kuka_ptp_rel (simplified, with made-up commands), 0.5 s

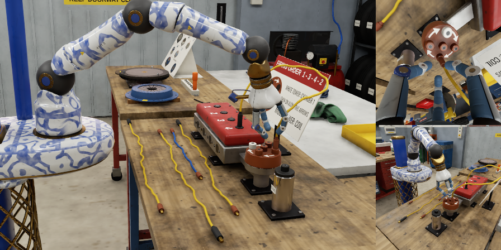R joints 29 49 5 61 11 58 -57, 665 -238 1022, 30 11 -95, 85 42 31, 31, tips 0 -23 147, 20 12 146, -20 12 147. Torso joints 582. Base. Camera 150 -1378 1437, 22 92 -31, 97 -22 2

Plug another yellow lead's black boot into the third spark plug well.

PTP_REL {A1 2.52, A2 -12.17, A3 -1.82, A4 11.87, A5 -6.92, A6 2.54, A7 -8.93}
GRIP(30.3)
